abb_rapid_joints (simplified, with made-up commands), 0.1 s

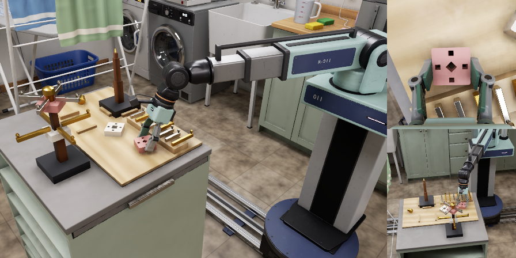R joints 28 86 99 82 6 -61 167, 708 -327 33, 41 -12 -90, -29 -96 0, 55. Torso joints 654. Base. Camera 1222 390 635, -60 -60 -53, -72 69 4
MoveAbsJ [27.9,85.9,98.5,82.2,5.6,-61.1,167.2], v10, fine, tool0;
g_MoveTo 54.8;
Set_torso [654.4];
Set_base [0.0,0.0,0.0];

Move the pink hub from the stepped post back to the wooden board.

MoveAbsJ [27.9,85.5,98.6,82.4,5.7,-60.7,167.2], v20, fine, tool0;
g_MoveTo 45.2;
